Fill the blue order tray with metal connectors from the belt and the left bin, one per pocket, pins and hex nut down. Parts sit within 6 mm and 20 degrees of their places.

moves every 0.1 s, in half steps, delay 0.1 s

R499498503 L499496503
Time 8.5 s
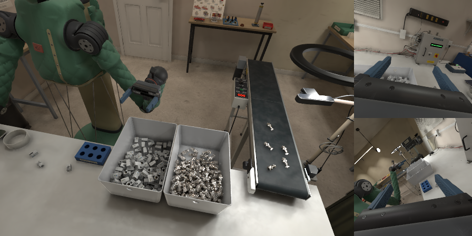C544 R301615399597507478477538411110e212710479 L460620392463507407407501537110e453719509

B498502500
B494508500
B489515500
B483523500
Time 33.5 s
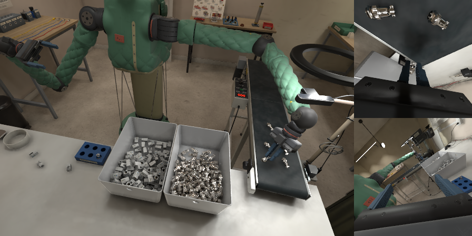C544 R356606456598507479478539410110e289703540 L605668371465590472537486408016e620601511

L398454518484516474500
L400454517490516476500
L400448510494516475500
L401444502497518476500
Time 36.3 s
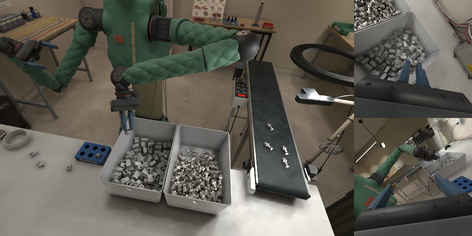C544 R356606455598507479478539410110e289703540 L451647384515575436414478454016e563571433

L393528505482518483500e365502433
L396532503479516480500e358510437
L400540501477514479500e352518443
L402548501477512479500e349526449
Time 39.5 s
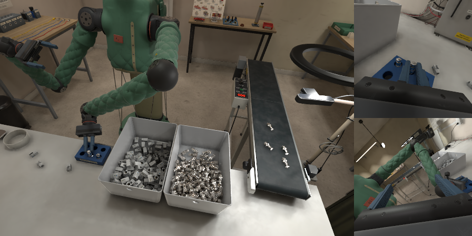C544 R355606456598507479478539410110e289703540 L401689383518540410402499480016e489592407

L504514502
L502506503
hold
L501500502
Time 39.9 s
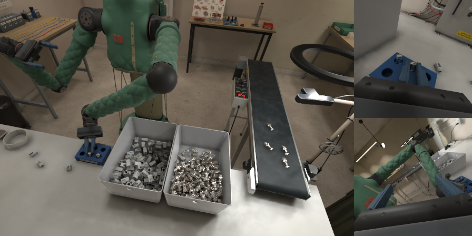C544 R355606456598507479478539410110e289703540 L401692383518539410402499480016e489594407

hold
L501500502501500502516
hold
hold
hold
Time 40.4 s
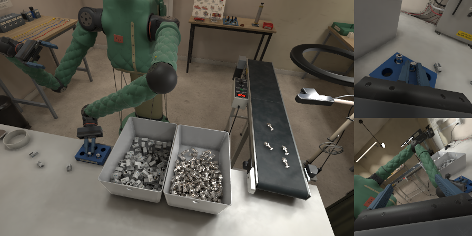C544 R355606456598507479478539410110e289703540 L401692383518539410402499480029e489594407

L503494501
L504482502
L506468501e503480501
L511448503503500501500e515464502
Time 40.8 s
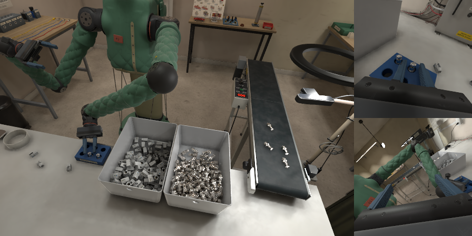C544 R355606455598507479478539410110e289703539 L401691383518540410402499480032e489594407

L521432504506500501500e537450503
L538418505513500502500e568444508
L555410506518500503500e593436513
L570416511522502505500e610438522
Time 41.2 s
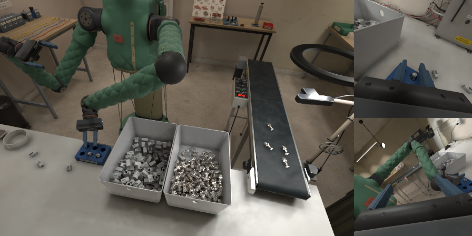C544 R355606455598507479478539410110e289703540 L406676384517545413402499481032e497584408

L580422512525502506500e624444530
L589432511526502505500e631452537
L596440511529500506500e636460546
L603450512529500506500e637468555
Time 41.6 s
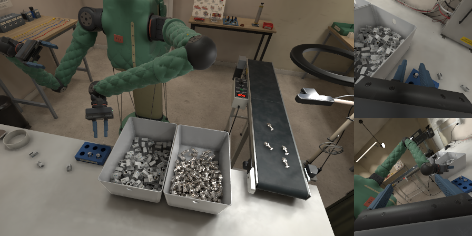C544 R355606456598507479478539410110e289703540 L422662386514561422402499482032e522571415

L609458513529500506500e639480562
L612466514526500505500e638492568
L613474515524500504500e631500572
L613482515521498504500e620510574
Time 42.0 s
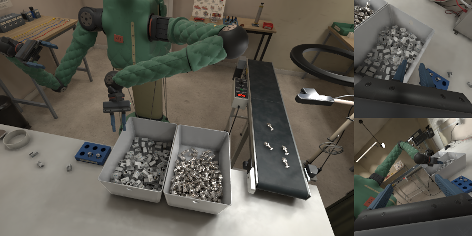C544 R355606456598507479478539410110e289703540 L444654389511575435402499482032e552565428

L615490516521498504500e617516580
L617496515519496505500e613522585
L615500516518496503500e603530584
L615500519515496502500
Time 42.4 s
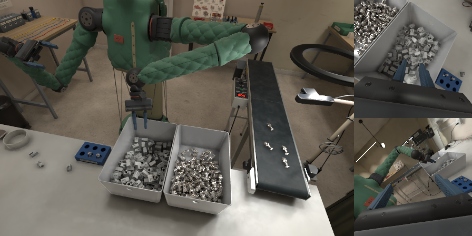C544 R356606455598507479478539410110e289703540 L468653392509584446402498480032e577568445

L613502520515496502500e596562591
L614502522515494502500e588566594
L616502520515494502500e578556597
L612502523513494502500e565548594
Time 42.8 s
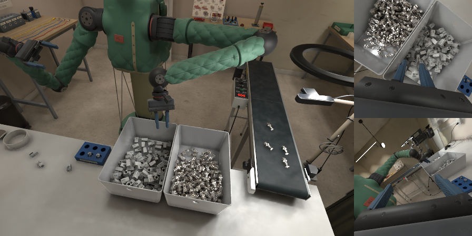C544 R356606455598507479478539410110e289703540 L491654396509589456403499477032e598579466

L611502524513494502500e559546595
L610500526514494501500
L611500528515494502500
L612502530515496502500
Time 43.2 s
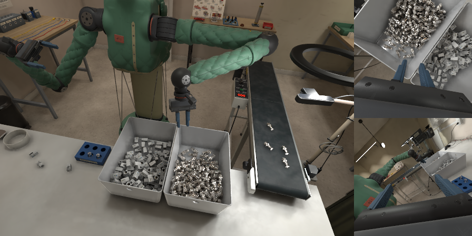C544 R356606455598507479478539410110e289703540 L514655400509593466404499473032e612590488

L611502528514496503500
L611502528515496502500
L610502531515498502500
L609502529515498502500
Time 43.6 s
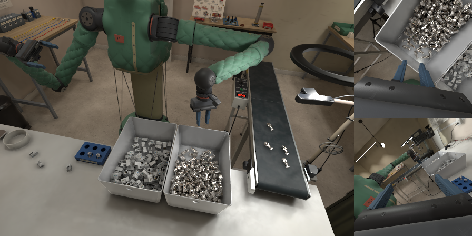C544 R356606456598507479478539410110e289703540 L537656406507597476404500471032e620601509

L609506529517498501500e511544568
L611510528518498503500e506536555
L610512526518500503500e504530549
L613518527518500503500e502522541
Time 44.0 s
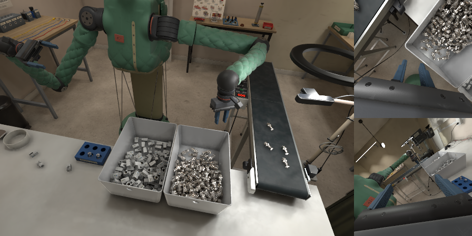C544 R356606455598507479478539410110e289703540 L560658411504599488405501470032e622610525

L608516523519500505500e501518532
L609520525522500505500e501508525
L608520523524500504500e501504513
L610518522525500506500e500500500
